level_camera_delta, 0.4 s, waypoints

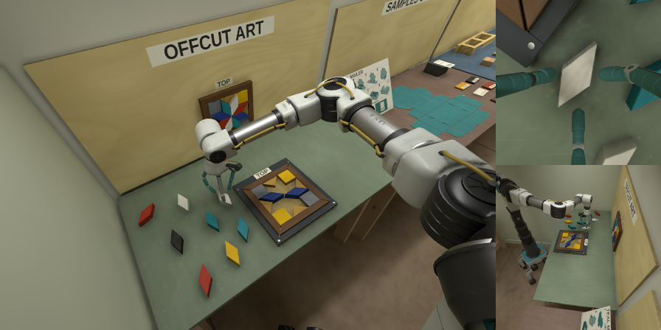R -135 727 539, 0 100 0, -73 0 -69, 52, tips 0 -33 200, 28 16 200, -28 16 199. Base. Camera 788, -4 73 68, 100 5 0

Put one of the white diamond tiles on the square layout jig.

R499522500500500500501t500501500i499499500m501500500
